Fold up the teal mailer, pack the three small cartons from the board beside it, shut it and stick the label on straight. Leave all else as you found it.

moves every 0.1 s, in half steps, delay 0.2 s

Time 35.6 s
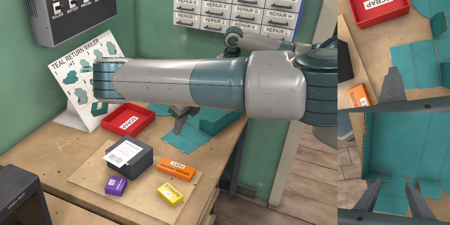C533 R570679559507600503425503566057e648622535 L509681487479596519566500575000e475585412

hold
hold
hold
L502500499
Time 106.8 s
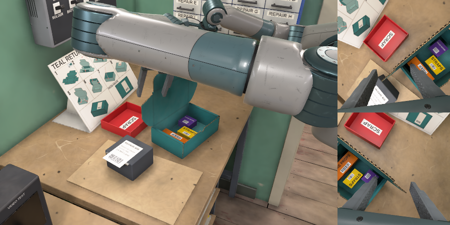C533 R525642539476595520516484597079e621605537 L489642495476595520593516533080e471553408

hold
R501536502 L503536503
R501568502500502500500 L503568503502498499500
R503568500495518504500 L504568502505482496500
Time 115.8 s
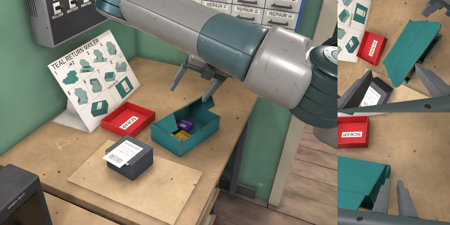C533 R541661539458589518561513578017e651624534 L521637489464588532593537503105e481541425

R389514547462492499519
R388522494462492499500
R392530446463492498519
R401536408466492498500
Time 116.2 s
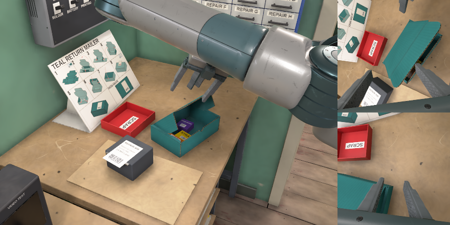C533 R524664548459591496558530576048e634618534 L521637489464588532593537503105e481541425

R411540392469492498509
R424550389475494498500
R435560392480496499500
R452564412
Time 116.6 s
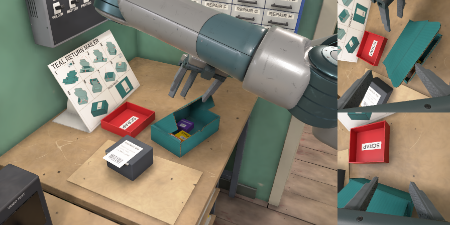C533 R509670533460589477555543571076e618620527 L521637489464588532593537503105e481541425

R469558434
R485538462498500501500
R494520481
hold
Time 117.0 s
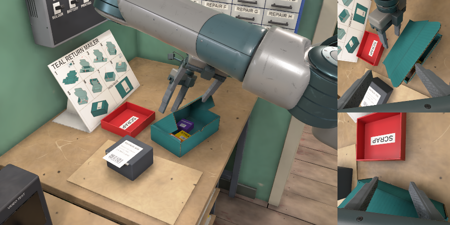C533 R502680521461588472555546570076e611624519 L520637489464588532593537503105e481541425

hold
R502498499
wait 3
R502496499
hold
hold
R511512501500502500500
R520526504500504500500 L502502499
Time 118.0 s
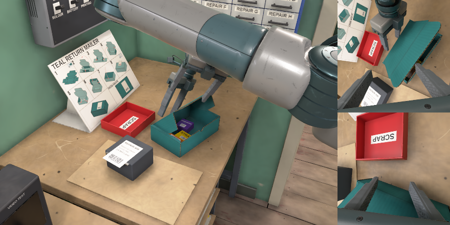C533 R502681521461588472555546570076e611624519 L520637489464588532593537503105e481541425

R522526504 L509512498500504500500
L516524497500506500494
R507504502500502500500 L522536494
R504504499 L522546492501502502493
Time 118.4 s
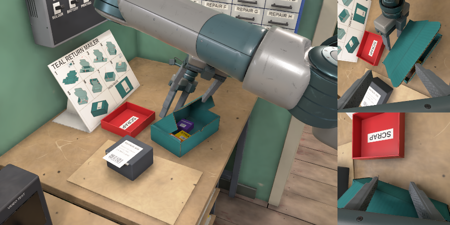C533 R504684521460588473556547569075e614626519 L521637488465588532593537503103e481542425

L520552493
L514558498500498503494e510548526
L505558506e512546526
L495558512e513546524
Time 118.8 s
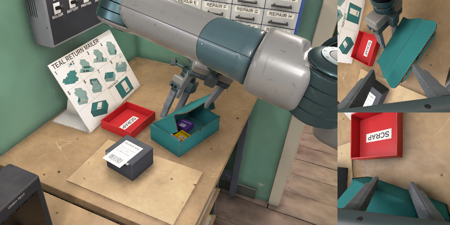C533 R504684522460588474556546569075e614626519 L525644486467588533593536500086e482548428

Re500496503 L495552512e508540515
L492546515e502534509
L485542519
L482540521
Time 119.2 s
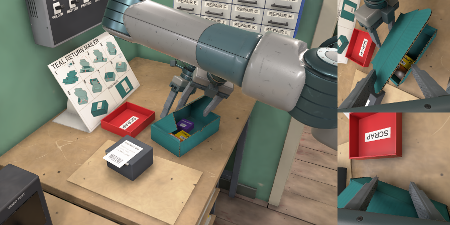C533 R504685522460588473556546568076e614627519 L525653489465588532593537501086e483554431

L481538524
L483540526502502499491
L492524512
L500510506
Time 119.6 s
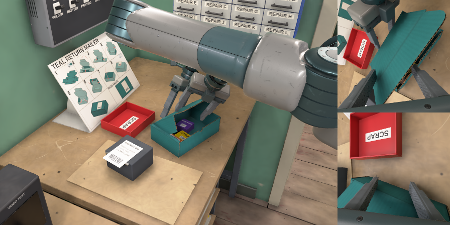C533 R505685521460588473557546568076e614626519 L522660492464587532593538501086e484559432

hold
hold
hold
L502500499
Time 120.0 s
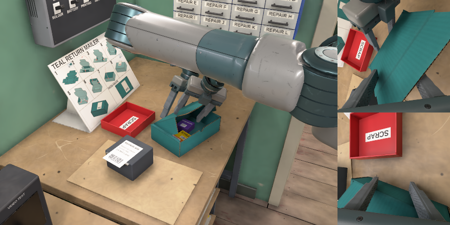C533 R505685521460588473556546568076e614626519 L521662493464587533593538501077e484560432

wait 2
R507458505500502500500
R511420509500506500500
R516388512
R522384504
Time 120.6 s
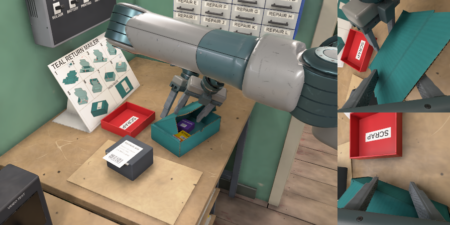C533 R505682522460588473557547568076e615625521 L521662494464587533593538501077e484560432

R540396488
R557418471 L505494496
R565450465 L518468484
R559476464 L532438469e502460499
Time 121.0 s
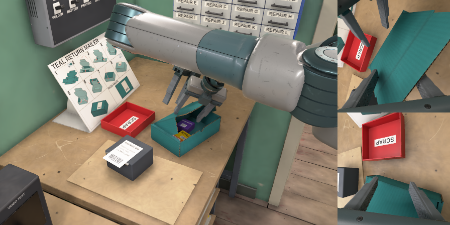C533 R509665522459588475558546567076e620622526 L521662494464587533593538501077e484560432

R540494473e531510505 L542410460e502438499
L544400459500500500510e504426499
L530398468
L511406479500502500513
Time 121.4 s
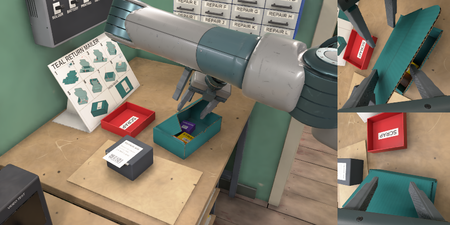C533 R517660517459588475558546567076e627624527 L526652489465587533593537501080e484552432

L489426496500504500500
L474446510
L475470511
L485484508500502500500
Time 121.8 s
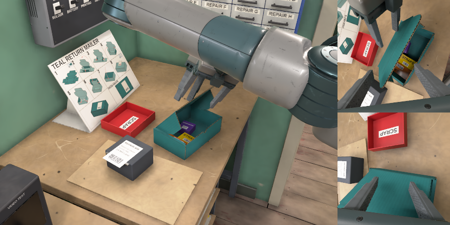C533 R518660517460588474558546567075e627624527 L527638487465587534593537500100e483542428

hold
hold
hold
L500484497500496500500
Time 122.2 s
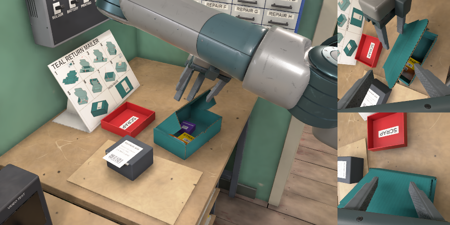C533 R518660517460588474558546567075e627624527 L525636488466587534593537499100e482540426

L499470498500492500500
L494462505500488500500
L489468512500484500500
L486484515
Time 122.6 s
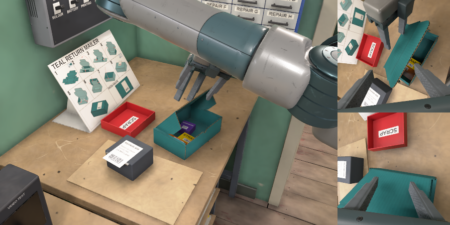C533 R518660517460588474558546567076e627624527 L524632488465587533593537502100e482538426

L486500512e504500505
L488510508
L493514504
L503516497
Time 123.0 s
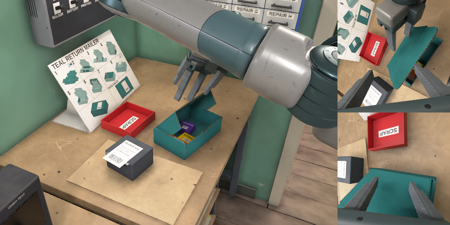C533 R518661517460588474558546567075e627624527 L522631491463587531593537507100e483537426

L511520491
L515522487
R496502501 L517522485
R464516513500496500500 L512518489
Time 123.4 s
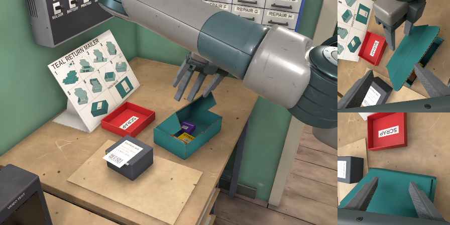C533 R518661517460588474558546567076e627624527 L523634489463588531593537506100e483539427

R432538522500490500500
R427572516500488500500
R441600506501488502500
R466604495501492502500
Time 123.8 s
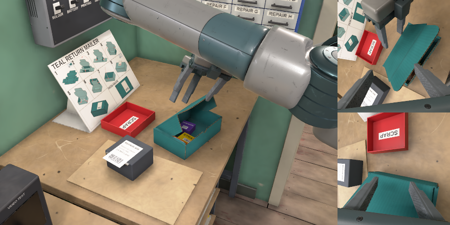C533 R510666519461588472555547569076e619622525 L524636489463588531593537506100e483541428

R482586492501494502500
R493554492
hold
R500508497
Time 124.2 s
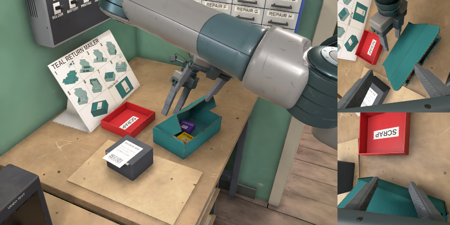C533 R505681519462588470552547571076e614625520 L524636489463588531593537507100e483541428

hold
hold
hold
R506510498
R509518498501502502500 L502500499
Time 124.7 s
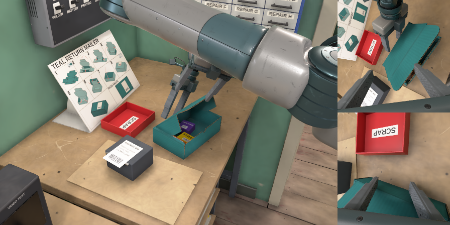C533 R505682519462588470552547571076e614626519 L524636489463588531593537507100e483541428

R509518498 L499508498
L500516497500502500505
R503504497 L503528492
L509538489
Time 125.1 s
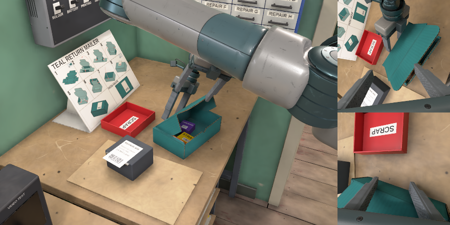C533 R506684519461588471552547571075e615627519 L524637488463588531593537506105e483542428

L512550487e506538519
L514562488
L508574491
L500582497
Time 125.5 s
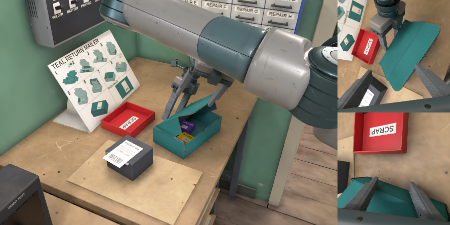C533 R506684519461588471552547571075e615627519 L527642486465588532594535505106e483547429

L488580508
L480570517502496506496e509554516
L477554523
L479542524501498504492
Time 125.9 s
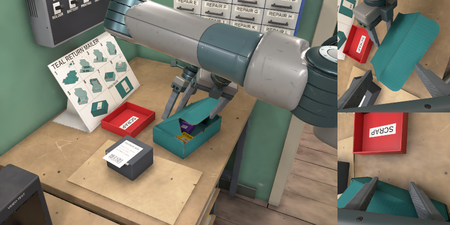C533 R506685519461587471552547571075e615627519 L527655486465588531594535504105e484557432

L481532524
L484524522
hold
hold
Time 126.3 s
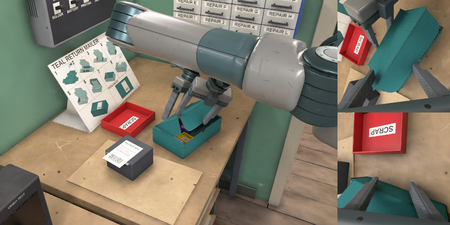C533 R506685519461587471552547571076e615627519 L524661489464588531593536505094e484560433

L498502504
L498500501501498502492
L498500501
hold
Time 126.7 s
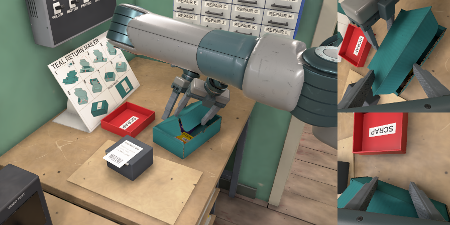C533 R506685519461587471552547571076e615627519 L523663491464588531593537505087e484561433

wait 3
L500504500500502500500
L500510500500502500495
L504522499
L509536498501500502494
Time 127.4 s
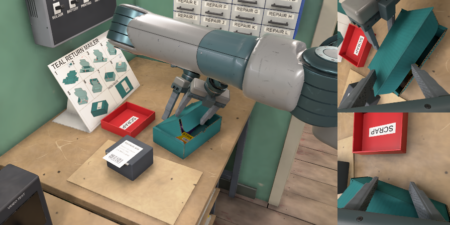C533 R506685519461587471552547571076e615627519 L523663491464588531593537505082e484561433

L510538496
L510534496502500499497e509530508
L511530498502500499495e505522506
L513528497
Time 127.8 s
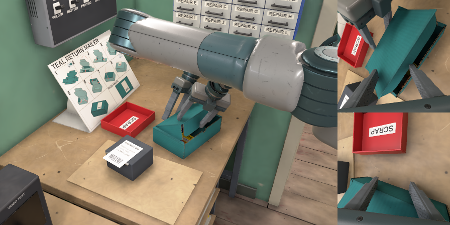C533 R506685519461587471552547571076e615627519 L524667490463587531592538504076e486566434

hold
L509512498
hold
hold
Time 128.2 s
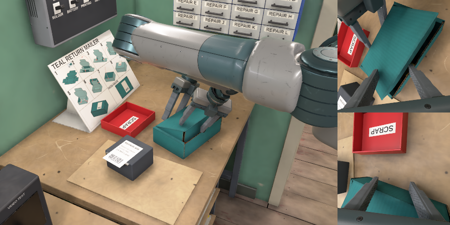C533 R506685519461587471552547571076e615627519 L526671489462587531592538504073e487568436

L503502500502498496497
hold
L503500500
hold
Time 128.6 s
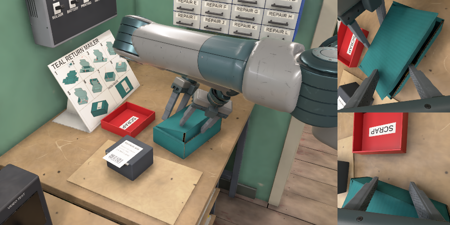C533 R506685519461587471552547571076e615627519 L526672489463587531592538504072e487568436

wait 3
R503470516 L523506496502498499511
R506440534 L539512493502498499529
R514410546 L542526490
R523402544 L529534491
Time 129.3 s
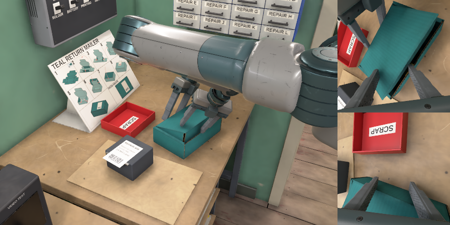C533 R506683520461588471552547571076e615626520 L527672489463587531593538504093e488570437

R525412534 L516532491
R521430524 L508520493
R513456515
hold
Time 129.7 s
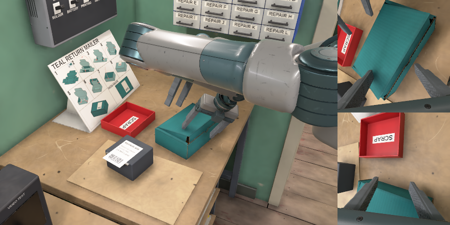C533 R509669526461587471552547571076e618621526 L531676488461587532592539505102e490574439

hold
hold
hold
hold
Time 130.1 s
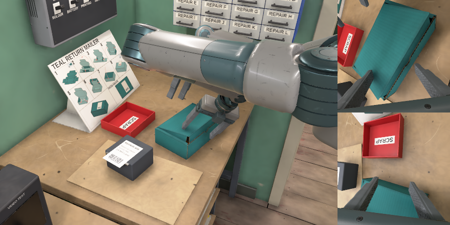C533 R510665528461587471552547571076e618620527 L531676488460586532591541505102e491574439

hold
R500500497
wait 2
R488524474498498494500 L506488495e488484489
R475552453494496490500 L503466495499500490513e481464485
R474578440491494487500 L481456493501496492500
R482590446491496489500 L458458492500492494500
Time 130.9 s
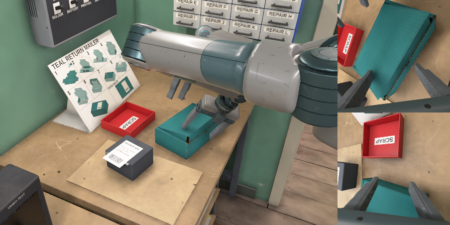C533 R509667527462588470553547571076e615620525 L532675488461586532592540505106e490573439

R497584460 L461472492
R504570475 L473486497
R508542488 L483494507500498500500
R506520495 L482496513
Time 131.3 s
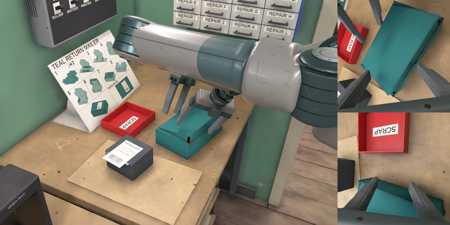C533 R506681518468588465554547570076e610624519 L526669487463588530593537508115e486567434

L483486515
L487474509
L488458511e497468497
Re494492502 L488446511501498502495e496456495
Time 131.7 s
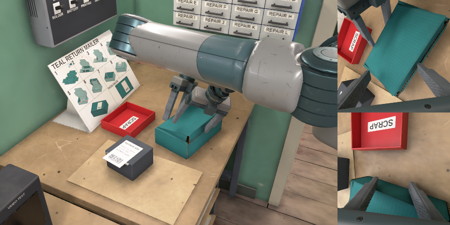C533 R507685518468588465553547570076e611625518 L524668489463588530593536508115e485566433

L486440515e496450495
L483440517503498503493
L480442520
L477444523503498503497
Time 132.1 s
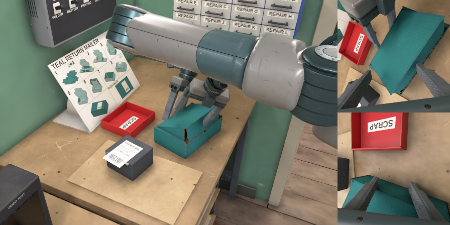C533 R507685518468588465554547570076e611624519 L522660490464588530593536507104e484558432

L474448525
L474452525503498503504
L485460516
L498468501503496503473
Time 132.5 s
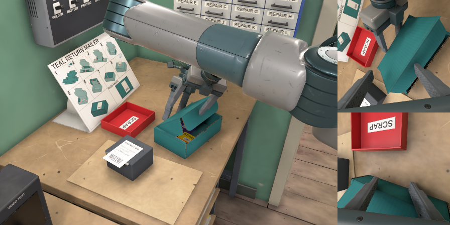C533 R507685518468588465554547570076e611624519 L519651494464588530593536507105e483551430

L526470475504494502500e503484503
L550472451508492501460e507490508
L568478432511490498468e506500510
L574492424516486497460
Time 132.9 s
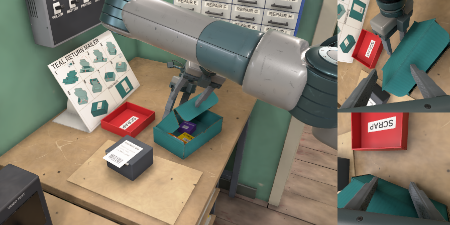C533 R507685518468588465554547570076e611624519 L520646493463588531593536509063e483548430

L569510424520482496500
L560532426526476493490
L540562436536468490500
L518586447546460486495e493652480
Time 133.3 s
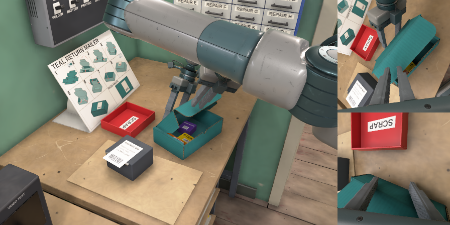C533 R507685518468588465554547570076e611624519 L531645481462585536592533520005e484555432

L494598463554454482500e490664455
L479594479556452482500e488654441
L472578490549458486500
R502498499 L473558497539468490500
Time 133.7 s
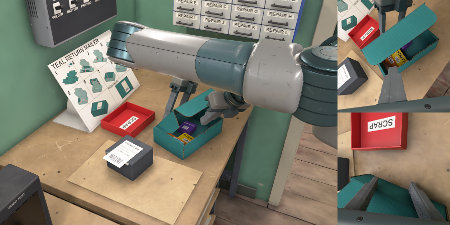C533 R507685518468588465554547570076e611624519 L533659474459578548587517546000e483580428

L482534500524480495500
L490516501
hold
hold
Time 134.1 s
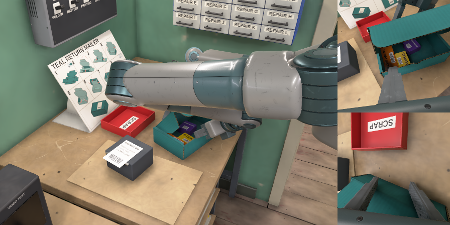C533 R507685518468588465554547570076e611624519 L529668473454570555578501563000e482592421

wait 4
L503498500
hold
hold
L478512514505500503500
L454526530511502509500e485512468
L436540543512502511500e483524454
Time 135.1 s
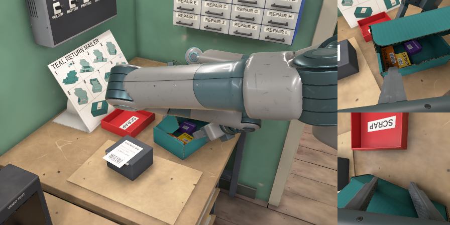C533 R507685518468588465554547570076e611624519 L529669473454569556577500564000e482593420

L436548548509502508500e488524460
L443554553e494524468
L450556555504500502500e498534467
L460550548e502532475
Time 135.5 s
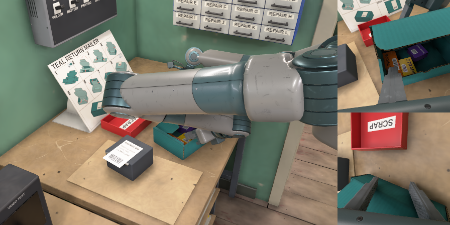C533 R507685518468588465554547570076e611624519 L518677481451564560577500563000e480596414

L469542538
L482532521
L492528509
L501518507
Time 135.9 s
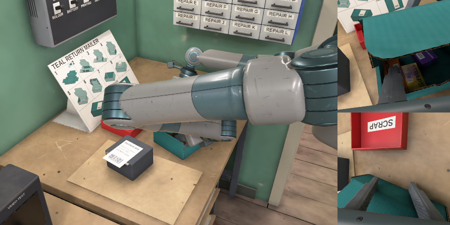C533 R507685518468588465554547570076e611624519 L512684488451563560577500563000e481601411

L505508509
L511508512
L512508516
L513508518
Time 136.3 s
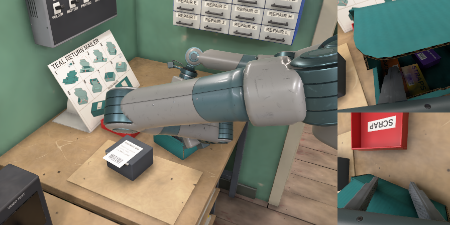C533 R507685518468588465554547570076e611624519 L512686490451562561577500563000e482603412

L512508516e510500520
hold
L507504502
L506496495
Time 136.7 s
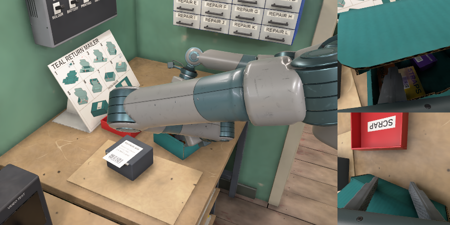C533 R507685518468588465554547570076e611624519 L514686493451562561577500563000e483603415

L511482488
L531458475494502500500e494480508
L558434466489504499500e499472523
L582424460475508498500e506456546
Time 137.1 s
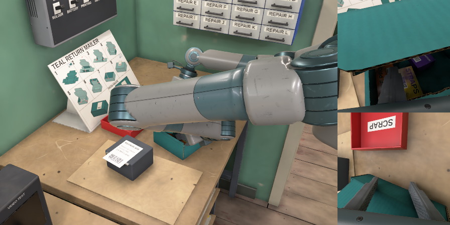C533 R507685518468588465554547570076e611624519 L515685492451563560578500563000e483602415

L593422461459514496500e513440563
L597420465446518496500e516422579
L593416466441524496510e522408582
L578404474442532498509e515390572
